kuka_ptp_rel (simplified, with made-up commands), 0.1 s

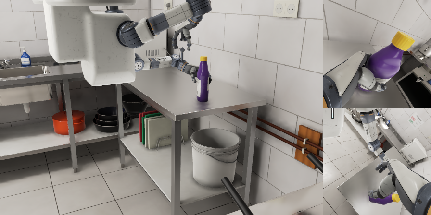R joints 117 26 -107 90 -35 65 121, 385 21 903, 1 -1 -100, -35 94 -1, 70, tips 15 5 124, 24 89 125, 6 89 125, -10 40 66, -21 39 59. L joints 35 18 -8 55 82 -64 -6, 562 103 696, -13 -85 -51, -99 15 1, 75, tips 15 -2 125, 21 -92 126, 4 -91 125, -12 -93 122, -28 -92 108. Torso joints 692. Camera -364 -1350 1130, 40 86 -33, 91 -42 -1

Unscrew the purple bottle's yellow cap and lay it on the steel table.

R: GRIP(69.9)
L: GRIP(67.8)
L: SET_thumb({thumb_x 0.0, thumb_y -2.2, thumb_z 0.0})
L: SET_index({index_x 0.0, index_y 1.8, index_z 0.0})
L: SET_middle({middle_x 0.0, middle_y 2.3, middle_z 0.0})
L: SET_ring({ring_x 0.0, ring_y 2.3, ring_z 0.0})
L: SET_little({little_x -0.1, little_y 4.6, little_z 0.5})
